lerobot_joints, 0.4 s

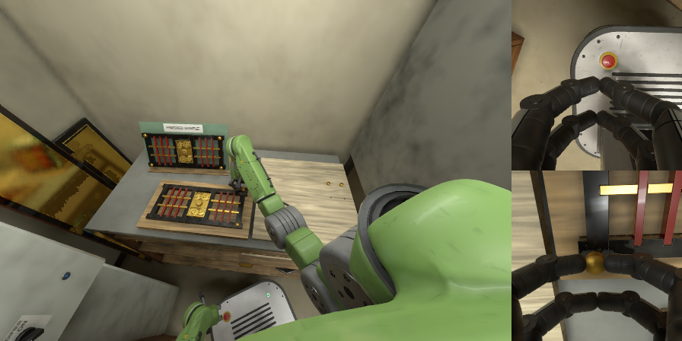R joints -6 1 58 51 125 141 70, 542 -149 830, -1 -1 -100, 49 87 -1, 13, tips 19 -15 130, 18 13 130, -18 7 128, -18 -7 128. L joints -27 -29 -7 94 19 -68 136, 159 157 492, 0 0 -100, 0 -100 0, 0, tips 18 9 146, 18 -4 146, -18 -6 146, -18 7 146. Torso joints 656. Base. Head -22 50. Camera 103 -28 1498, 59 -24 -77, -38 -92 0
{"right_j1.pos": -6.1, "right_j2.pos": 0.8, "right_j3.pos": 57.6, "right_j4.pos": 50.6, "right_j5.pos": 124.9, "right_j6.pos": 141.0, "right_j7.pos": 70.3, "right_grip.pos": 10, "right_thumb_x.pos": 18.7, "right_thumb_y.pos": -15.2, "right_thumb_z.pos": 130.1, "right_index_x.pos": 18.4, "right_index_y.pos": 13.3, "right_index_z.pos": 130.1, "right_middle_x.pos": -18.4, "right_middle_y.pos": 6.7, "right_middle_z.pos": 127.5, "right_ring_x.pos": -18.4, "right_ring_y.pos": -6.5, "right_ring_z.pos": 127.5, "left_j1.pos": -27.5, "left_j2.pos": -28.8, "left_j3.pos": -7.2, "left_j4.pos": 93.6, "left_j5.pos": 18.5, "left_j6.pos": -67.7, "left_j7.pos": 136.0, "left_grip.pos": 0, "left_thumb_x.pos": 18.4, "left_thumb_y.pos": 8.6, "left_thumb_z.pos": 145.9, "left_index_x.pos": 18.4, "left_index_y.pos": -4.4, "left_index_z.pos": 146.3, "left_middle_x.pos": -18.4, "left_middle_y.pos": -6.4, "left_middle_z.pos": 146.0, "left_ring_x.pos": -18.4, "left_ring_y.pos": 6.7, "left_ring_z.pos": 146.0, "t1.pos": 655.7, "forward.pos": 0.0, "left.pos": 0.0, "turn_left.pos": 0.0, "pan.pos": -22.4, "tilt.pos": 50.3}

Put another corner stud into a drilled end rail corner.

{"right_j1.pos": -6.2, "right_j2.pos": 1.2, "right_j3.pos": 56.9, "right_j4.pos": 51.1, "right_j5.pos": 125.7, "right_j6.pos": 140.4, "right_j7.pos": 71.0, "right_grip.pos": 0, "right_thumb_x.pos": 18.7, "right_thumb_y.pos": -10.0, "right_thumb_z.pos": 127.5, "right_index_x.pos": 18.4, "right_index_y.pos": 4.4, "right_index_z.pos": 125.9, "right_middle_x.pos": -18.4, "right_middle_y.pos": 4.8, "right_middle_z.pos": 126.0, "right_ring_x.pos": -18.4, "right_ring_y.pos": -4.6, "right_ring_z.pos": 126.0, "left_j1.pos": -27.4, "left_j2.pos": -28.7, "left_j3.pos": -7.2, "left_j4.pos": 93.6, "left_j5.pos": 18.5, "left_j6.pos": -67.7, "left_j7.pos": 135.9, "left_grip.pos": 0, "left_thumb_x.pos": 18.4, "left_thumb_y.pos": 5.7, "left_thumb_z.pos": 144.6, "left_index_x.pos": 18.4, "left_index_y.pos": -0.7, "left_index_z.pos": 144.8, "left_middle_x.pos": -18.4, "left_middle_y.pos": -2.8, "left_middle_z.pos": 144.5, "left_ring_x.pos": -18.4, "left_ring_y.pos": 3.4, "left_ring_z.pos": 144.1, "t1.pos": 655.7, "forward.pos": 0.0, "left.pos": 0.0, "turn_left.pos": 0.0, "pan.pos": -22.4, "tilt.pos": 50.3}
